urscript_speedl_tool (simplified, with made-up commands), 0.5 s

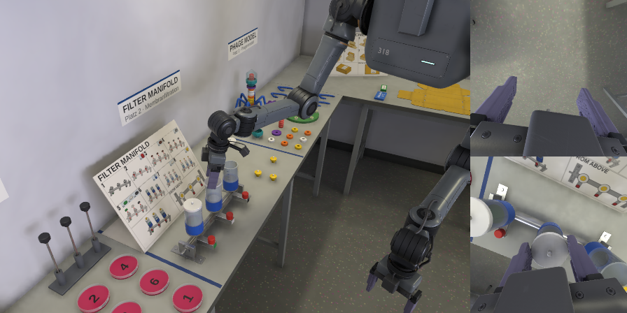R -81 711 921, -20 98 -2, -12 0 99, 56. L 411 843 564, 0 100 0, -65 0 76, 94. Base. Camera 904, 0 56 83, 100 0 0

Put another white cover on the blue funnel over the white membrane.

right: speedl(in_tool([-0.001, 0.000, 0.006, 0.00, 0.00, 0.00]), a=5)
right: rq_move(62)
left: speedl(in_tool([0.000, 0.000, 0.000, 0.00, 0.00, 0.00]), a=5)
left: rq_move(0)
set_base([0.000, 0.000, 0.000])
